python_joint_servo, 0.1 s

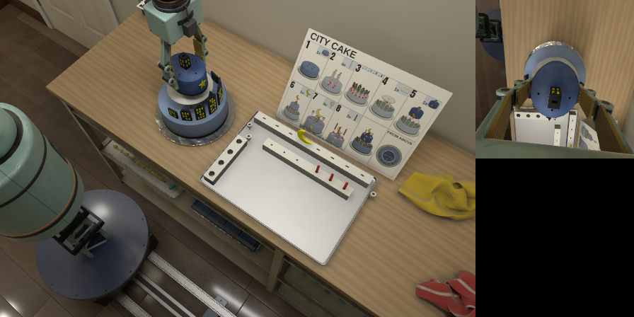R joints 27 29 132 -2 20 -110, 521 -254 209, 0 -1 -100, 99 -10 0, 101. Torso joints 219. Base. Camera 18 -824 1044, 37 30 -88, 58 -81 -3
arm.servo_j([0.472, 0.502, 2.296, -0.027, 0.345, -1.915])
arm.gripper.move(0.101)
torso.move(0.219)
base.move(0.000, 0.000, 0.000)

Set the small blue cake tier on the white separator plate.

arm.servo_j([0.476, 0.503, 2.298, -0.004, 0.341, -1.939])
arm.gripper.move(0.099)
